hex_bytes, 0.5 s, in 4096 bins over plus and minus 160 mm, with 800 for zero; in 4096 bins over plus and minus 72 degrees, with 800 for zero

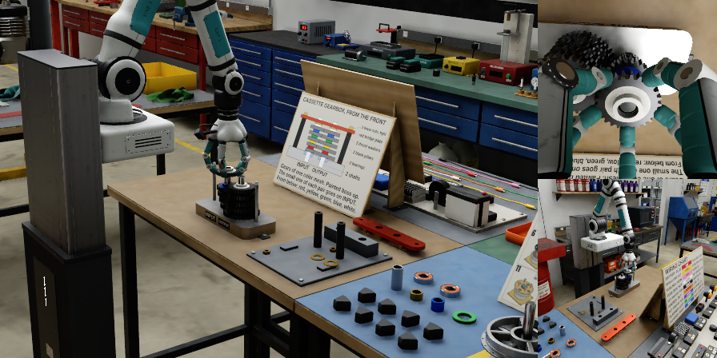R -106 675 2191, 0 100 0, 27 0 96, 57, tips 0 -36 146, 35 -11 146, 22 30 146, -22 30 146, -34 -11 146. Base. Camera 817, 0 31 95, 100 -2 0

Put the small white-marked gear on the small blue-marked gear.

8037FE8D2800800800BB9800800800800800800800800800800800800800800800800800800
